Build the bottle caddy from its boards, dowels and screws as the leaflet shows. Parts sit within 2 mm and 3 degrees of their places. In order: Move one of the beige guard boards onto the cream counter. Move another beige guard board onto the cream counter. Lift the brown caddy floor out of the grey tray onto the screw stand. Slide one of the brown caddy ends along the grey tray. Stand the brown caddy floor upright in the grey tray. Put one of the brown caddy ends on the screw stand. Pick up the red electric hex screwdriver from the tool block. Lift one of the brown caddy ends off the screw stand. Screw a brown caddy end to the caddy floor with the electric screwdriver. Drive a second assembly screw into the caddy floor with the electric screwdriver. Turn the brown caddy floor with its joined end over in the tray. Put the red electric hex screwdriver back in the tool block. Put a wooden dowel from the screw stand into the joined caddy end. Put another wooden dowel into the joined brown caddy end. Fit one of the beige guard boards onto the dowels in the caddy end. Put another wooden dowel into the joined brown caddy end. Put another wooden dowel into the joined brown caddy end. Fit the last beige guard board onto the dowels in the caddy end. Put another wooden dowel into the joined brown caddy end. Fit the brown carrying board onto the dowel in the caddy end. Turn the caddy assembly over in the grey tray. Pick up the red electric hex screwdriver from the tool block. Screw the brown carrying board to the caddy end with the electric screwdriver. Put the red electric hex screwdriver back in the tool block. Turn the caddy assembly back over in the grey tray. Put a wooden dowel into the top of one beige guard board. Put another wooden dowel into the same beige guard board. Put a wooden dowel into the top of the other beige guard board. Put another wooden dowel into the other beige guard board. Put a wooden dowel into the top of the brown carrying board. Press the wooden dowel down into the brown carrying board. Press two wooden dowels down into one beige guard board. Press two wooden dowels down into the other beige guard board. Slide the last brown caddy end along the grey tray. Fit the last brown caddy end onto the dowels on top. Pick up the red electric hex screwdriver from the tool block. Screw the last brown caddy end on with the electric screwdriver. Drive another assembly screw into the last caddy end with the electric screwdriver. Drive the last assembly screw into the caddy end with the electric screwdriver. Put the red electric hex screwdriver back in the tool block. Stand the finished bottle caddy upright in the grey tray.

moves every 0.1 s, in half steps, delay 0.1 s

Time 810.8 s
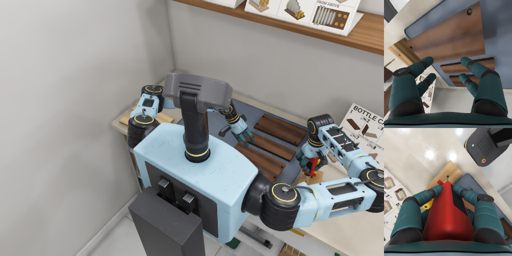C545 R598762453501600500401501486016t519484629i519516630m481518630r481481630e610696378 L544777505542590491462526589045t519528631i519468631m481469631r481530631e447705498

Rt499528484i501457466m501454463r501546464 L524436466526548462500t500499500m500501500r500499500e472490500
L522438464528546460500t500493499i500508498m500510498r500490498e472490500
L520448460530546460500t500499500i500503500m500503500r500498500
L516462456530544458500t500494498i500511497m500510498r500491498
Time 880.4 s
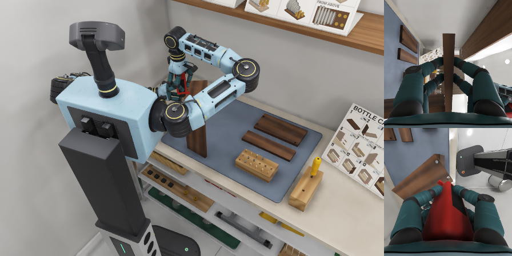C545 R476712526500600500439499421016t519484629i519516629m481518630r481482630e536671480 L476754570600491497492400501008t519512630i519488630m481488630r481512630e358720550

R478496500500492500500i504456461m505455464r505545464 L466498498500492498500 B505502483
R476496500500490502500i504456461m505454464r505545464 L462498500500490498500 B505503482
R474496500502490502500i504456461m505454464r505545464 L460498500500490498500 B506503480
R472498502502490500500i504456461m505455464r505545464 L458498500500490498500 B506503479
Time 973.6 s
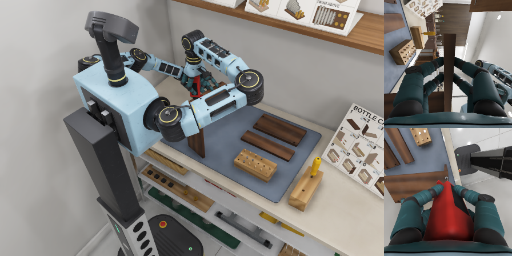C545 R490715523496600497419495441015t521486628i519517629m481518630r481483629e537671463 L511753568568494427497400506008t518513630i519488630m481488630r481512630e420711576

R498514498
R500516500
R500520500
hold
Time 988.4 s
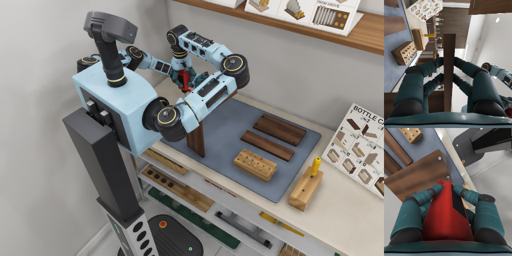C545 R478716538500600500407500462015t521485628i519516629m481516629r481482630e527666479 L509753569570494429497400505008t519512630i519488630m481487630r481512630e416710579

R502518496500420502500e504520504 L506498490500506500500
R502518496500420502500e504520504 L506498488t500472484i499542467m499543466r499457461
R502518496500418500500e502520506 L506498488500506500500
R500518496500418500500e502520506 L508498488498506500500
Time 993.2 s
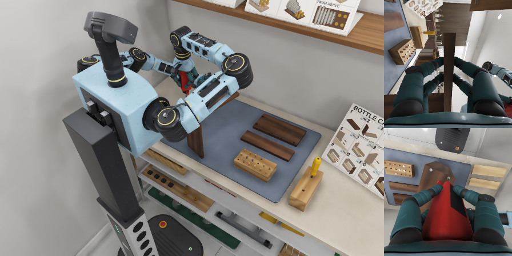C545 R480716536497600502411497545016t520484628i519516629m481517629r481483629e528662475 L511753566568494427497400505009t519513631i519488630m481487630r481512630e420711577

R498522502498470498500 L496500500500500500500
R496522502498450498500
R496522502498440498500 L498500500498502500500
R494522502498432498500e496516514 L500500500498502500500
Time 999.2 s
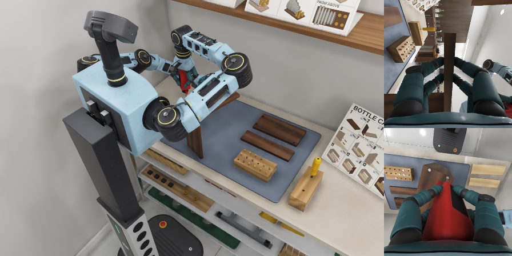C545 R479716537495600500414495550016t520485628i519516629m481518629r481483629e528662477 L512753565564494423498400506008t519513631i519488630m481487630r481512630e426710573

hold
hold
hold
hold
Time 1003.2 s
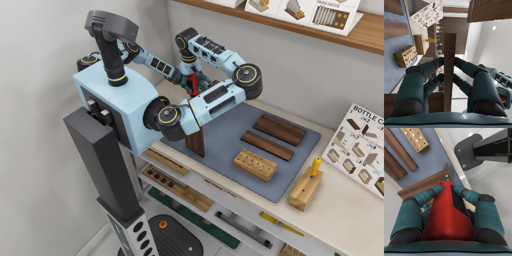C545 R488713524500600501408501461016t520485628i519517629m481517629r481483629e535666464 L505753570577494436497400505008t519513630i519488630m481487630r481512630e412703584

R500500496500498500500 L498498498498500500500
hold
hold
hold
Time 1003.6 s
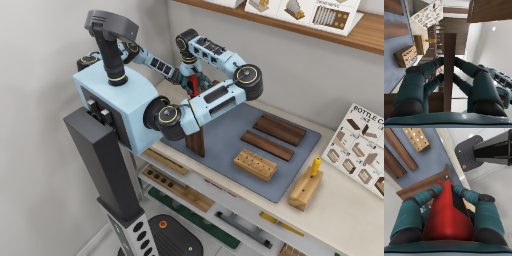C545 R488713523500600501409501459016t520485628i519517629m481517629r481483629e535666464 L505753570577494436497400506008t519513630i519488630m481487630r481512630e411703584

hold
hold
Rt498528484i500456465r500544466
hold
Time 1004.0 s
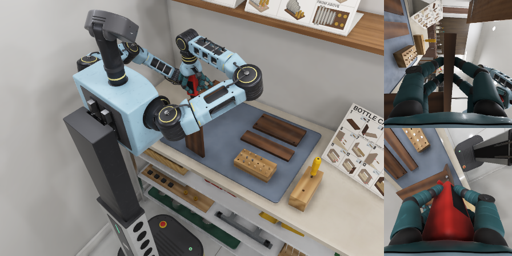C545 R488713523501600501409501459016t520485628i519517629m481517629r481483629e536666464 L505753570577494436497400506008t519513630i519488630m481487630r481512630e411703584

hold
R500500498500500502500
R504502500498500502500
R506504500
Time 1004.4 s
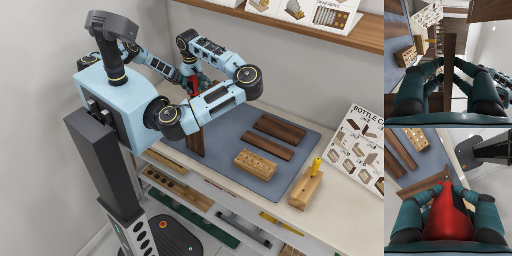C545 R488713523500600501409500459016t521485628i519517629m481517629r481483629e536666464 L505753570577494436497400506008t519513630i519488630m481487630r481512630e411703584

R506506500498500502500
R504506498
R502508496
R500508496
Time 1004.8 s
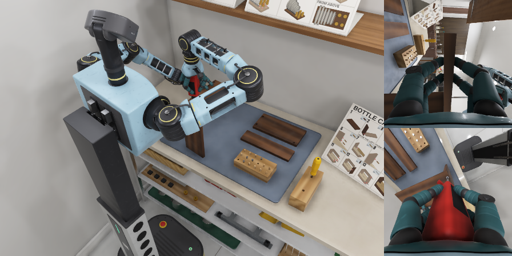C545 R489715524499600499409499459016t521485628i519517629m481517629r481483629e536667464 L505753570577494436497400506008t519513630i519488630m481487630r481512630e411703584

R498510496
R498512498
R498514498
R498516498
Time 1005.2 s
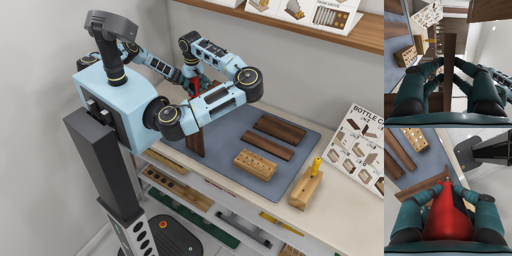C545 R489716524499600500409499459016t521485628i519517629m481517629r481483629e536668463 L505753570577494436497400506008t519513630i519488630m481487630r481512630e411703584

R498518498
hold
hold
Lt500470481i499541467m499543464r499457461
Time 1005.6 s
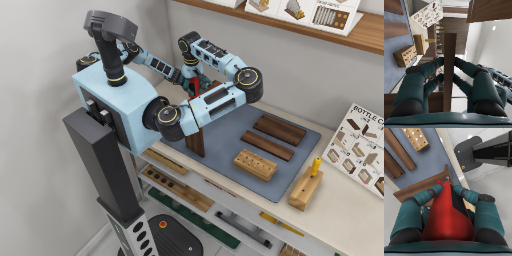C545 R489716524499600500410499457016t521485628i519517629m481517629r481483629e536668464 L505753570577494436497400506008t519513631i519488630m481487630r481512630e412703584

hold
hold
hold
Lt500469481i499542466m499544463
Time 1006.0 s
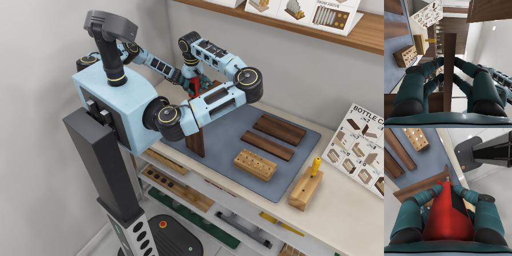C545 R489716524499600500410499457016t520485628i519517629m481518629r481483629e536669464 L505753570577494436497400506008t519513630i519488630m481487630r481512630e412703584

hold
hold
hold
L498498500
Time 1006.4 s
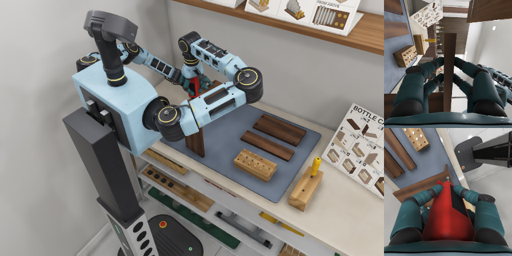C545 R489716524499600500410499457016t520485628i519516629m481518629r481483629e536669464 L505753570577494436497400506008t519513630i519488630m481487630r481512630e412703584

Ri500457466
hold
hold
Li499542467m499543464
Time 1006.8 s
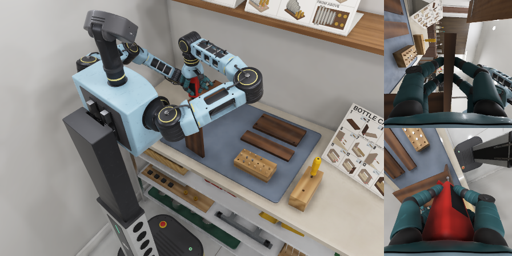C545 R489716524499600500410499456016t520485628i519516629m481518629r481483629e536669464 L505753570577494436497400506008t519513630i519488630m481487630r481512630e412703584

hold
hold
hold
hold
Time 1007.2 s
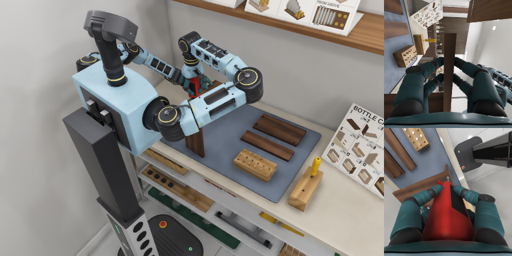C545 R489716524499600500410499456016t520484628i519516629m481518629r481483629e536669464 L505753570577494436497400505008t519513630i519488630m481487630r481512630e412703584

hold
hold
hold
R500518498
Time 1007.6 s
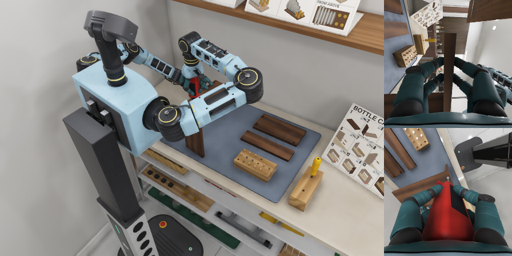C545 R489716524499600500410499455016t520484628i519516629m481518629r481483629e536669464 L505753570577494436497400505008t519513630i519488630m481487630r481512630e412703584

hold
hold
hold
hold
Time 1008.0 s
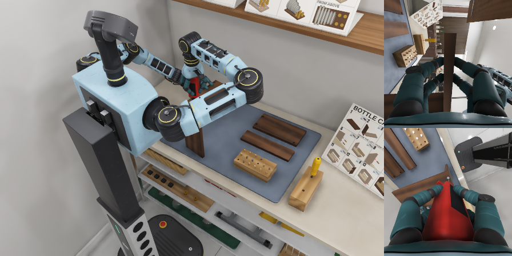C545 R489716523499600500410499455016t520484628i519516629m481518629r481483629e536669464 L505753569577494436497400505008t519513630i519488630m481487630r481512630e412703583

hold
hold
hold
hold
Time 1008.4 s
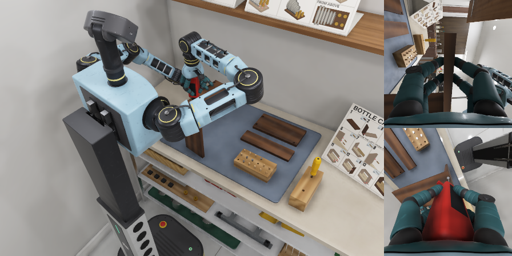C545 R489716523499600500410499456016t520484628i519516629m481518629r481483629e536669464 L505753569577494436497400505008t519513630i519488630m481487630r481512630e412703583

R498518500500502500500
R498518500500494500500
R498518500500488500500
R500518500498486500500
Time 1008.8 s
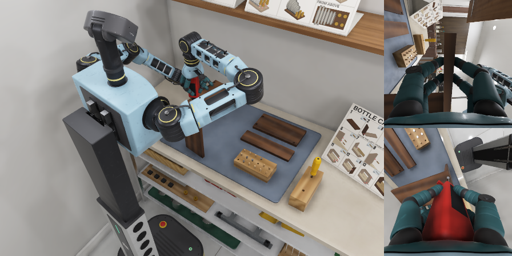C545 R489716523498600500412499452016t520485628i519517629m481517629r481483629e536669463 L505753570577494436497400505008t519513630i519488630m481487630r481512630e412703583

R500518500498490500500
hold
hold
R498518496
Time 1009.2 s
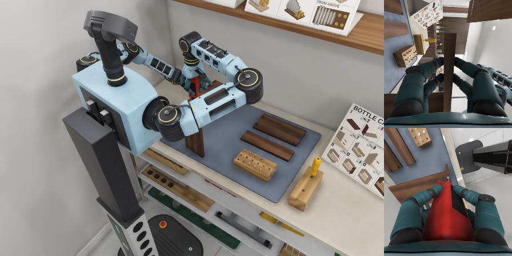C545 R489716524498600500415498447016t521485628i519517629m481517629r481483629e536670464 L505753570577494436497400506008t519513630i519488630m481487630r481512630e412703584

Li499542467m499543464r499457462
hold
hold
hold
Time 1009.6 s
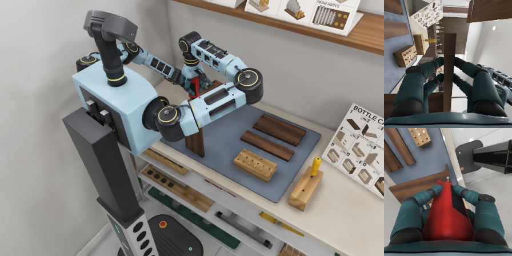C545 R489716524498600500415499447016t521485628i519517629m481517629r481483629e536669464 L505753570577494436497400505008t519513630i519488630m481487630r481512630e412703584

hold
hold
hold
hold
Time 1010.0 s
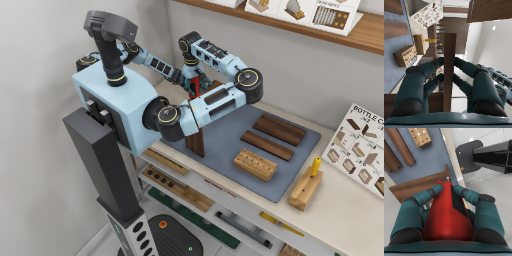C545 R489716524498600500415499447016t521485628i519517629m481517629r481483629e536669464 L505753570577494436497400506008t519513630i519488630m481487630r481512630e412703584

hold
hold
hold
hold
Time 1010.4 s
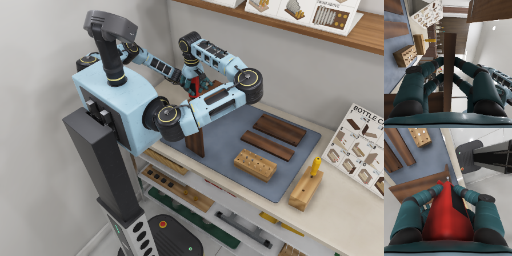C545 R489716524499600500415499447016t521485628i519517629m481517629r481483629e536669464 L505753570577494436497400505008t519513630i519488630m481487630r481512630e412703584

hold
hold
hold
hold
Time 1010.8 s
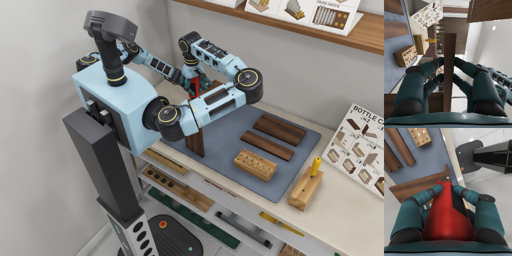C545 R489716524499600500415499447016t521485628i519517629m481517629r481483629e536669464 L505753570577494436497400506008t519513630i519488630m481487630r481512630e412703584

hold
hold
hold
hold
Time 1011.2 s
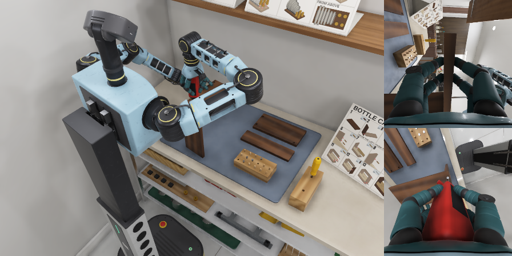C545 R489716524499600500415499447016t521485628i519517629m481517629r481483629e536669464 L505753570577494436497400506008t519513630i519488630m481487630r481512630e412703584

hold
hold
hold
hold
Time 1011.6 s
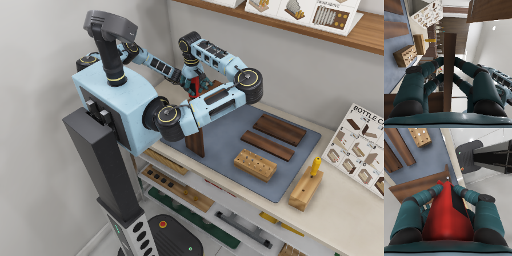C545 R489716524499600500415499447016t521485628i519517629m481517629r481483629e536669464 L505753570577494436497400506008t519513630i519488630m481487630r481512630e412703584

hold
hold
hold
hold
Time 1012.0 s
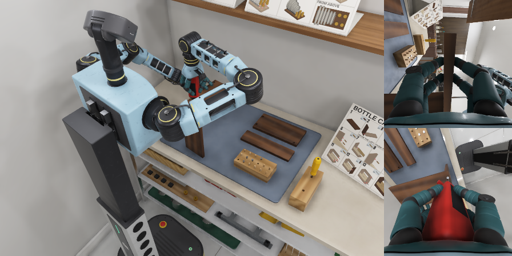C545 R489716524499600500415499447016t521485628i519517629m481517629r481483629e536669464 L505753570577494436497400506008t519513630i519488630m481487630r481512630e412703584

hold
hold
Li499542467m499544464r499457463
Li499542467m499544464r499457463
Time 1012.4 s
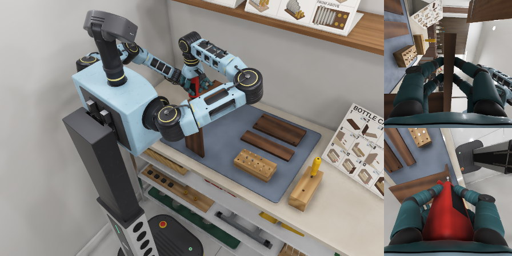C545 R489716524499600500415499447016t521485628i519517629m481517629r481483629e536669464 L505753570577494436497400506008t519513630i519488630m481487630r481512630e412703584

Li499542467m499544464r499457463
Li499542467m499543464r499457463
Li499542467m499543464r499457463
Li499542467m499543464r499457463
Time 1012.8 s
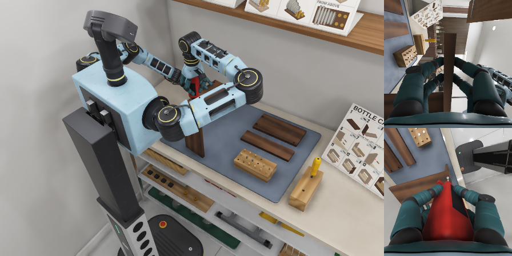C545 R489716524499600500415499447016t521485628i519517629m481517629r481483629e536669464 L505753570577494436497400505008t519513630i519488630m481487630r481512630e412703584

Li499542467m499543464r499457463
Li499542467m499543464r499457463
Li499542467m499543464r499457463
Li499542467m499543464r499457463
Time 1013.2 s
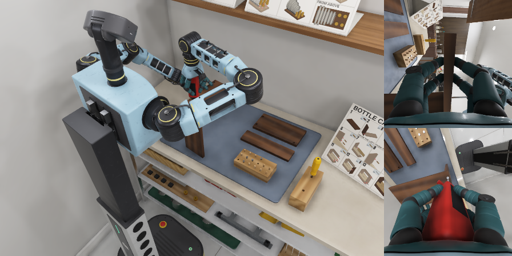C545 R489716524499600500415499447016t521485628i519517629m481517629r481483629e536669464 L505753570577494436497400506008t519513630i519488630m481487630r481512630e412703584

Li499542467m499543464r499457463
Li499542467m499543464r499457463
Li499542467m499543464r499457463
Li499542467m499543464r499457463
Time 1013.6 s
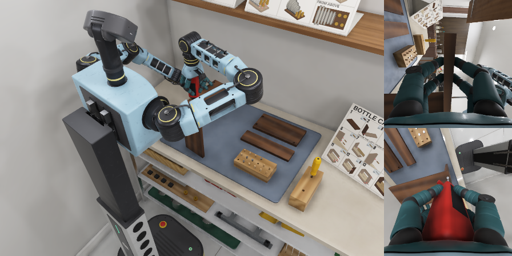C545 R489716524499600500415499447016t521485628i519517629m481517629r481483629e536669464 L505753570577494436497400506008t519513630i519488630m481487630r481512630e412703584

Li499542467m499543464r499457463
Li499542467m499543464r499457463
Li499542467m499544464r499457463
Li499542467m499543464r499457463
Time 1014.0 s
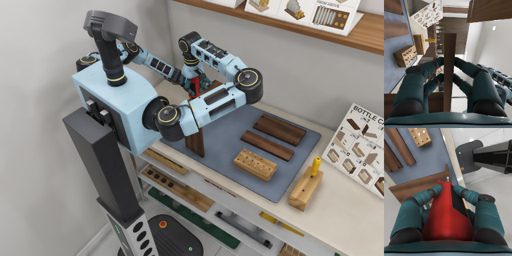C545 R489716524499600500415499447016t521485628i519517629m481517629r481483629e536669464 L505753570577494436497400506008t519513630i519488630m481487630r481512630e412703584

Li499542467m499543464r499457463
Li499542467m499543464r499457463
Li499542467m499543464r499457463
Li499542467m499544464r499457463
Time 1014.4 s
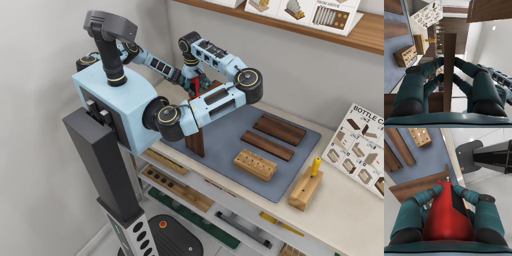C545 R489716524499600500415499447016t521485628i519517629m481517629r481483629e536669464 L504753570577494436497400506008t519513630i519488630m481487630r481512630e412703584

Li499542467m499544464r499457463
Li499542467m499544464r499457463
Li499542467m499543464r499457463
Li499542467m499543464r499457463
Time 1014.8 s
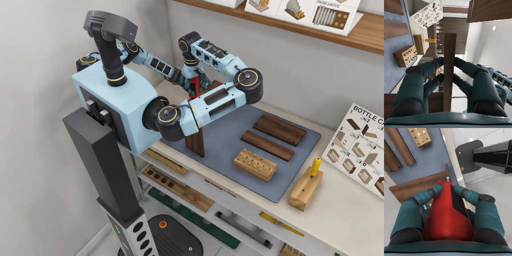C545 R489716524499600500415499447016t521485628i519517629m481517629r481483629e536669464 L504753570577494436497400506008t519513630i519488630m481487630r481512630e412703584

Li499542467m499543464r499457463
Li499542467m499543464r499457463
Li499542467m499544464r499457463
Li499542467m499544464r499457463
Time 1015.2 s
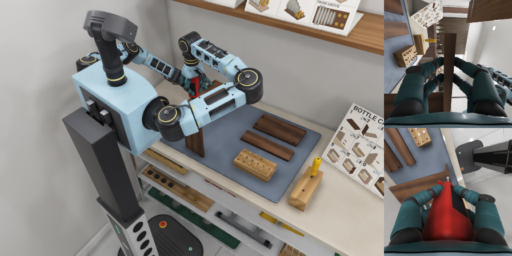C545 R489716524499600500415499447016t521485628i519517629m481517629r481483629e536669464 L504753570577494436497400506008t519513630i519488630m481487630r481512630e412703584

Li499542467m499544464r499457463
L500500498500500500500t501475486i499536475m499538473r499463472
Lt500490496i499515493m499516493r499484492
Lt500501500i500499500m500499500r500501500
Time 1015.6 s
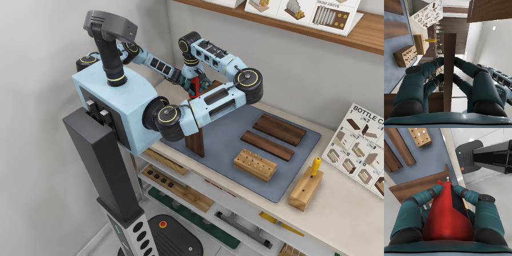C545 R489716524499600500415499447016t521485628i519517629m481517629r481483629e536669464 L504753570577494436496400505009t519513630i519488630m481487630r481512630e412703584

Lt500503500i500497500m500497500r500503500
Lt500505500i500496500m500496500r500504500
Lt500509500i500490500m500491500r500510500
Li500490500m500490500
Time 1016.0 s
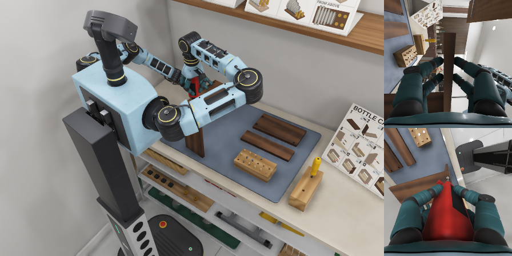C545 R489716524499600500415499447016t521485628i519517629m481517629r481483629e536669464 L504753570577494436496400505017t519517631i519484631m481483631r481516630e412703584

Li500493500m500494500
hold
hold
hold
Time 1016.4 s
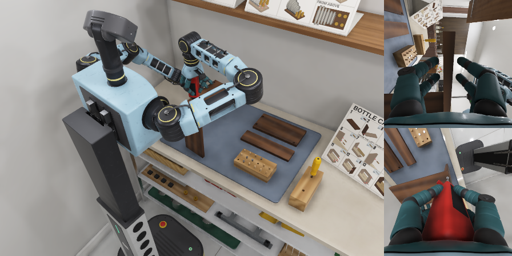C545 R489716524499600500415499447016t521485628i519517629m481517629r481483629e536669464 L504753570577494436496400506032t519524631i519476631m481476631r481524630e412703584

hold
hold
hold
hold
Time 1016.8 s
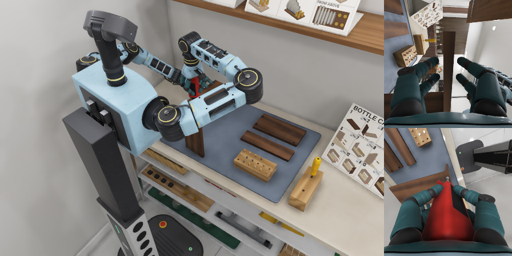C545 R489716524499600500415499447016t521485628i519517629m481517629r481483629e536669464 L504753570577494436497400506032t519524631i519476631m481476631r481524630e412703584

hold
L498500502
L484500516
L470502534502496500500
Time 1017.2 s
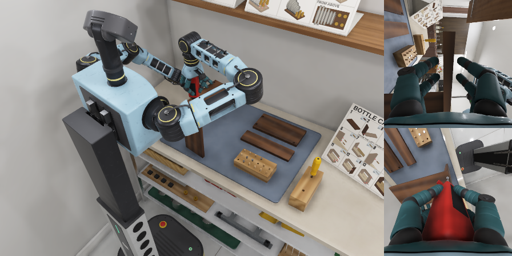C545 R489716524499600500415499447016t521485628i519517629m481517629r481483629e536669464 L504753570577494436496400506032t519524631i519476631m481476631r481524630e412703584

L472506558506484498500
L487508578512472498500e464510510
L507510596516456498500e462510508
L523510606520446500500e466510506
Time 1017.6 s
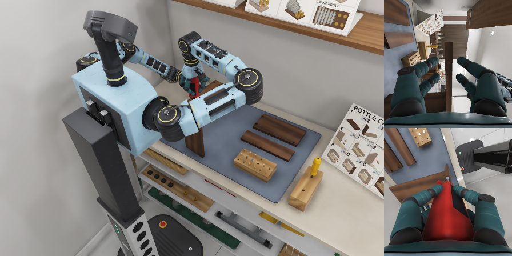C545 R489716524499600500415499447016t521485628i519517629m481517629r481483629e536669464 L501754581583496444495400501032t519524631i519476631m481476631r481524630e407703585

L531512608520438502500
L533514608518434506500
L533522604514432510500
L531532596510432514500
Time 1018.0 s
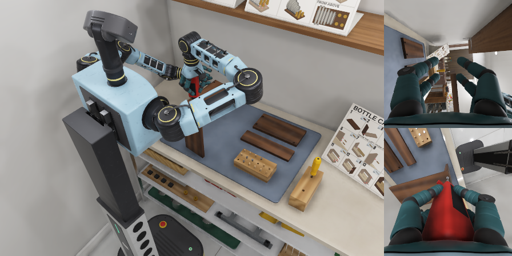C545 R489716524499600500415499447016t521485628i519517629m481517629r481483629e536669464 L506756600597501476498401488032t519524631i519476631m481476631r481524630e402705586

L525550582502434522500
L516566564496438532500
L500586538484448542500
L486602512474460548500
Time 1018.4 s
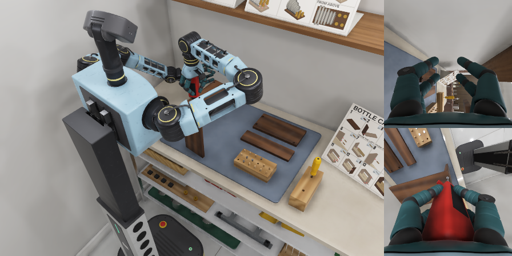C545 R489716524499600500415499447016t521485628i519517629m481517629r481483629e536669464 L510765615598514513516402489032t519524631i519476631m481476631r481524630e400709585

L468612482462474550500e488526490
L456616456454484548500e490516494
L444612436448494546500e482516494
L437606422444500540500e470532488
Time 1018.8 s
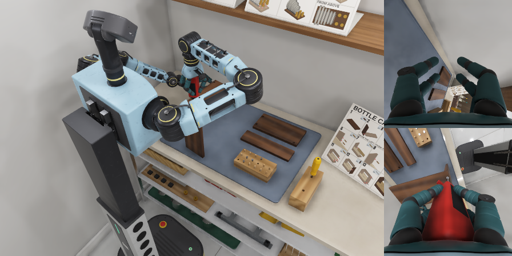C545 R489716524499600500415499447016t521485628i519517629m481517629r481483629e536669464 L504785613587545521543411515032t519524631i519475631m481476631r481524630e398714583

L431594411442504536500e458544480
L429582401440506532500
L429564393438508526500
L429550389436510522500
